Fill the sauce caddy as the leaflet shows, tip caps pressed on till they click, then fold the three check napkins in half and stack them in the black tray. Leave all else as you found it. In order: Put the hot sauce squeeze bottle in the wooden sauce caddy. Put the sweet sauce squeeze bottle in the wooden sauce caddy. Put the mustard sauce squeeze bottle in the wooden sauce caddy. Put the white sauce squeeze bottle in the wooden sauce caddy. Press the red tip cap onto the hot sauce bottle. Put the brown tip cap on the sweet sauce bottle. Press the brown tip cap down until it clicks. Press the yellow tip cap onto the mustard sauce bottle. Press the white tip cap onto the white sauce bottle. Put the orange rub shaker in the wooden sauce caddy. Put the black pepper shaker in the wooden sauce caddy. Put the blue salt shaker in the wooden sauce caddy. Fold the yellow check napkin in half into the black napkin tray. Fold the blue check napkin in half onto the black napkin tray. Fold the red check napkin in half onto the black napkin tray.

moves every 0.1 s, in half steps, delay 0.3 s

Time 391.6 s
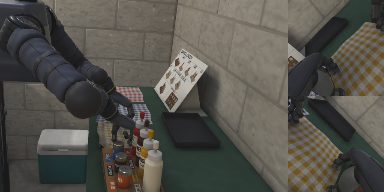C520 R498644528505600502595495532039t513512625i523566626m506567626r490540566l478540559e471572442 L493644578505600499400505507037t511486626i521434626m504433625r488433621l472432610e432605654

R509484502499500504500m500519499 L493486499501500506500t501523499i500476499m500480500r500478500l500480497
R504494501 Lm500482500r500483500l501487497
R500500500 Li500491500r500488499
Lt500503500l500497499
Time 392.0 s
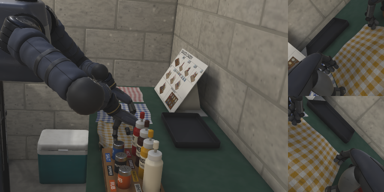C520 R500640528502600500595498532074t515502625i523592626m506591625r490540566l478540559e473570442 L492640577502600500400502506056t515489625i521417626m504419626r488419622l472414610e434604653

Ll500498499
L500500500
Rt500504500i500496500m500497500 Lt500496501i500501500m500502500r500503500l500502501
R496504499t500506500i500493500m500495500 L496504499t500494500i500504500m500504500r500505500l500504502
R490508500t500506500m500495500 L490508500m500504500r500505500
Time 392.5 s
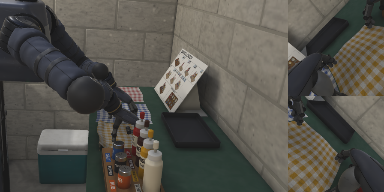C520 R500640528501600501595498532084t515497624i523596625m506596625r490540566l478540559e473569442 L492640578502600500400502506084t515503624i521403626m504404626r487403621l473404607e435604653

R486512502500502500500t500507501i500495501m500496501 L486512502498498499500t500497500i500503500m500504500r500504500
R483512502t500502500i500499500m500498500 L484512500t500498500i500503500m500503500
R486514502501502498500m500499500 L486514502500498500500t500497500i499500500m500500499e493502502
R487514500 L489514501t500489500i499504500m500502499e495500503
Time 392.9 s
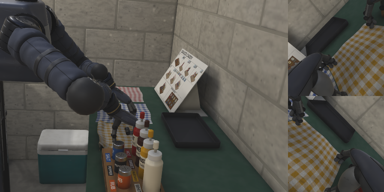C520 R498641528501600501595498531072t515503624i523589625m506591625r490540566l478540559e473570442 L491641577502600500400502506074t515497624i521407626m504408626r487408621l473408608e434604653

R492516501i500501500 L492518501t500499500i500499500m500501500e493502502
R497518500 L496520499t500503500i500502500
R500520500 L499520502
R500518500 L500516500
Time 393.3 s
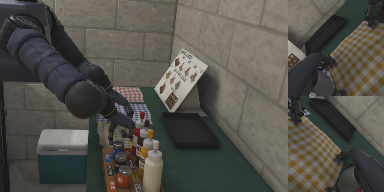C520 R495644528502600501595498530069t515505624i523589625m506589625r490540566l478540559e472573442 L488644578502600499400502505065t515491625i521410626m504410625r488410621l473408608e432605654

R500514500 L500514500
R500510500e503500505 L500510500
R498508499 L500510500
R498510499t500501500i500498500m500498500 Lt500499500i500501500m500501500r500502500l500501501
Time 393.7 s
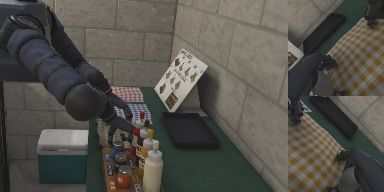C520 R495648528502600501595498530070t515505624i523589625m506589625r490540566l478540559e471575443 L488648578502600499400502505070t515495625i521411626m504411625r488410621l473408608e430606654

R501510498 L502512501t501496500r500506500l500505501
Rt501502500i500497500m500498500 L502510501501498498500t501487500i500505500m500504500l500505501
R504510498t501506501i500497501m500498500 L503510502t502474498i500511500m500507499
R506510499t501513500i500495500m500495499r500500498l501500498 Lt503462494i500517499m500511499r500502500l499499499
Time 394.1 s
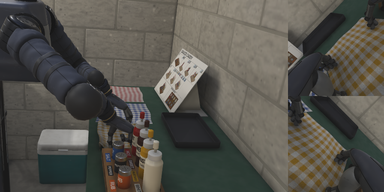C520 R495648529502600501595498530068t514505624i523588625m506589625r490540566l478540559e472574443 L488648577502600499400502505070t514496624i521411626m504411625r488411621l473409609e430606654

R508510499t502520499i500492500m500492499r500500497 L508510503t503462494i500515499m500510499r500503500l499500498
Rt503528497i499489499m500489498l501500497 L513510503500500497500t503472494i500511498m500509499r500507500l499504499
R512510497t503531496i499489499m500490499r500500497 Lt501496499i500504499m500503500r500505500l500503499
Rt503527497r500500497l500500498 L505508504t499512504i500499500m500501501r500504500l499501499
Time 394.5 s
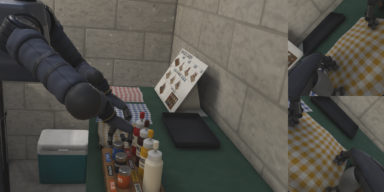C520 R495648529501600501595499530063t513506624i523584625m506584625r490540565l479540558e472574443 L488648578502600500400502504037t515474623i521424625m504420624r488416621l473417611e430606654

R513510500t502518498i500496500m500497500r500500497l500500498 L503508502t498527505i500490501m500494501r500497500l500496499
R510508500t501507499i501498500m500497500 L505508504t498519504i500496501m500500501r500503500l500502500
R511508499t501504500i501500500m500500501 L506508502t499520502i500490501m500494501r500498500l500498500
R511510499t500499500i501503500m500502501r500500502l500500502 L505508504t499516502i500496500m500498501r500501500l500501500
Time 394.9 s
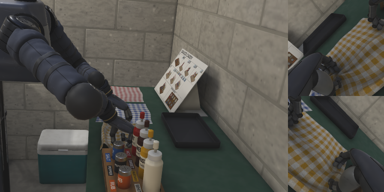C520 R496649528501600501595499530033t515524623i522572624m506573623r490540561l479540556e472574443 L489649577503600499400503505024t516467622i521429624m504425624r488422621l472420609e430606654

R510510500t500493501i500508501m500507502l500498503 Lt499519502i500497500m500496501r500499500l500499500
R508510499t500496501i500505501m500504501r499501504 L500510503i500502500m500500501r500501500l500501500
R507510498t500496501i500503501m500503501r499501504l500500502 L500510503t498517501i500503500l500501500
L500510503t498517501m499501500
